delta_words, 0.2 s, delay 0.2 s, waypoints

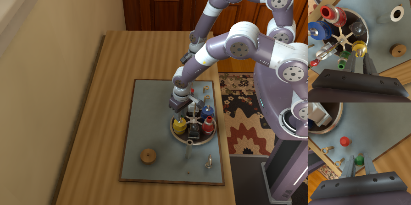R 154 983 1027, -11 98 -17, -85 0 53, 28. L 85 939 748, 0 100 0, -75 0 -66, 25. Base. Camera 1873, -2 75 66, 100 3 0

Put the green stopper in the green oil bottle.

R left 20 up 40 near 60 ccw 18 close 14 L up 10 near 20 tipaway 0 B500500500
